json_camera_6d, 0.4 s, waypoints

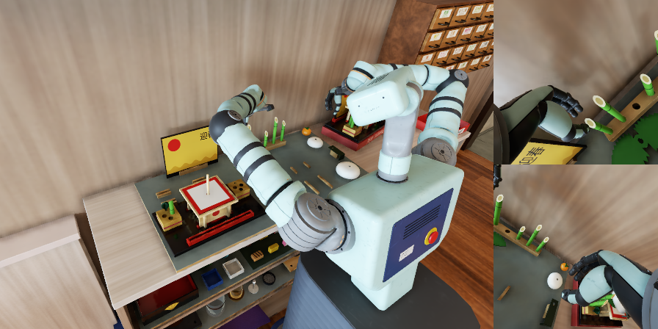R 325 -207 1139, -5 78 62, -29 -60 74, 26, tips 13 20 104, 20 58 105, 5 59 105. L -26 -141 1186, -5 78 62, 52 55 -65, 22, tips 13 -22 104, 20 -56 105, 5 -56 105. Base. Camera 1584, 5 -78 -62
{"right": {"position": [0.325, -0.207, 1.139], "rotation": [-0.957, 0.143, -0.254, -0.288, -0.604, 0.743], "gripper": 0.026, "thumb": [0.013, 0.020, 0.104], "index": [0.020, 0.058, 0.105], "middle": [0.005, 0.059, 0.105]}, "left": {"position": [-0.026, -0.141, 1.186], "rotation": [0.853, -0.286, 0.436, 0.519, 0.552, -0.653], "gripper": 0.022, "thumb": [0.013, -0.022, 0.104], "index": [0.020, -0.056, 0.105], "middle": [0.005, -0.056, 0.105]}, "base": [0.000, 0.000, 0.000]}

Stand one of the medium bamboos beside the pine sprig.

{"right": {"position": [0.325, -0.207, 1.140], "rotation": [-0.957, 0.143, -0.254, -0.288, -0.604, 0.743], "gripper": 0.026, "thumb": [0.013, 0.020, 0.104], "index": [0.020, 0.058, 0.106], "middle": [0.005, 0.059, 0.105]}, "left": {"position": [-0.029, -0.107, 1.211], "rotation": [0.849, -0.290, 0.443, 0.526, 0.548, -0.650], "gripper": 0.022, "thumb": [0.013, -0.022, 0.104], "index": [0.020, -0.055, 0.105], "middle": [0.005, -0.056, 0.105]}, "base": [0.000, 0.000, 0.000]}
